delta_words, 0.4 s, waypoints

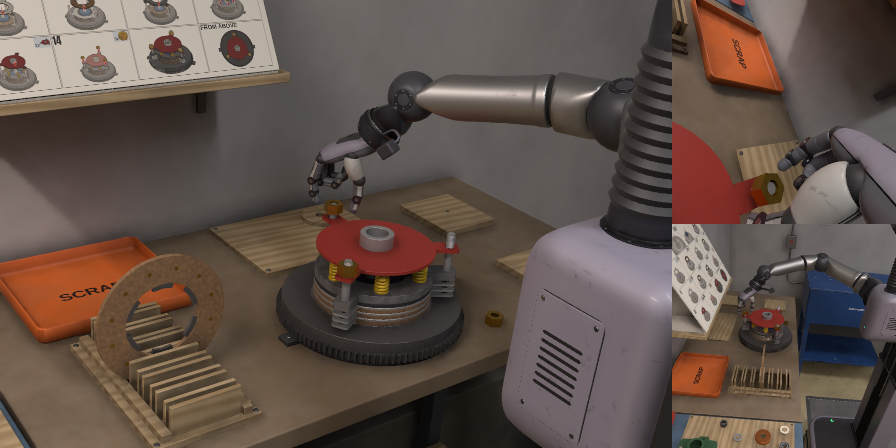R 40 533 1255, 0 100 0, -93 0 37, 30, tips 12 10 105, 13 68 106, 5 37 63, -8 34 55. Base. Camera 676, 3 41 91, 100 -8 0

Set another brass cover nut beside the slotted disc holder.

R left 1 near 1 cw 42t500500500i500500500m500500499r500500500 B500500500
